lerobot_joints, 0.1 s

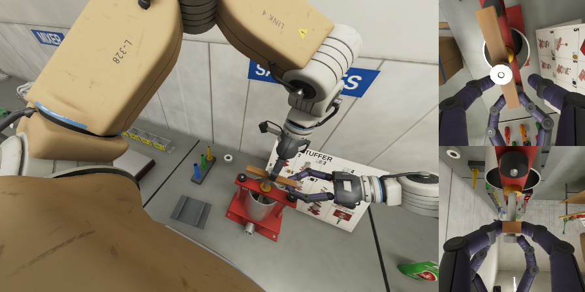R joints 94 21 -116 87 -10 36 -17, 389 36 343, -22 84 -50, -97 -25 0, 15, tips 0 -17 145, 0 15 145. L joints 132 -2 -130 95 -45 39 11, 386 87 369, 0 0 -100, 100 6 0, 42, tips 0 29 146, 0 -29 146. Torso joints 658. Base. Head 40 45. Camera 78 52 730, 53 46 -71, 65 -76 0
{"right_j1.pos": 94.3, "right_j2.pos": 21.4, "right_j3.pos": -115.8, "right_j4.pos": 86.8, "right_j5.pos": -9.8, "right_j6.pos": 36.0, "right_j7.pos": -17.1, "right_grip.pos": 12, "right_thumb_x.pos": 0.0, "right_thumb_y.pos": -16.7, "right_thumb_z.pos": 144.8, "right_index_x.pos": 0.0, "right_index_y.pos": 15.3, "right_index_z.pos": 145.4, "left_j1.pos": 132.2, "left_j2.pos": -2.2, "left_j3.pos": -129.6, "left_j4.pos": 94.9, "left_j5.pos": -45.4, "left_j6.pos": 38.6, "left_j7.pos": 11.3, "left_grip.pos": 33, "left_thumb_x.pos": 0.0, "left_thumb_y.pos": 29.0, "left_thumb_z.pos": 145.6, "left_index_x.pos": 0.0, "left_index_y.pos": -29.3, "left_index_z.pos": 146.4, "t1.pos": 657.8, "forward.pos": 0.0, "left.pos": 0.0, "turn_left.pos": 0.0, "pan.pos": 40.5, "tilt.pos": 45.1}

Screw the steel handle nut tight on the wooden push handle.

{"right_j1.pos": 94.3, "right_j2.pos": 21.4, "right_j3.pos": -115.8, "right_j4.pos": 87.0, "right_j5.pos": -9.8, "right_j6.pos": 35.8, "right_j7.pos": -17.1, "right_grip.pos": 1, "right_thumb_x.pos": 0.0, "right_thumb_y.pos": 7.0, "right_thumb_z.pos": 133.1, "right_index_x.pos": 0.0, "right_index_y.pos": -17.8, "right_index_z.pos": 126.4, "left_j1.pos": 132.6, "left_j2.pos": 4.1, "left_j3.pos": -128.0, "left_j4.pos": 101.7, "left_j5.pos": -48.3, "left_j6.pos": 34.8, "left_j7.pos": 10.1, "left_grip.pos": 32, "left_thumb_x.pos": 0.0, "left_thumb_y.pos": 28.8, "left_thumb_z.pos": 145.6, "left_index_x.pos": 0.0, "left_index_y.pos": -28.3, "left_index_z.pos": 146.2, "t1.pos": 658.1, "forward.pos": 0.1, "left.pos": -0.1, "turn_left.pos": 0.0, "pan.pos": 40.4, "tilt.pos": 45.1}
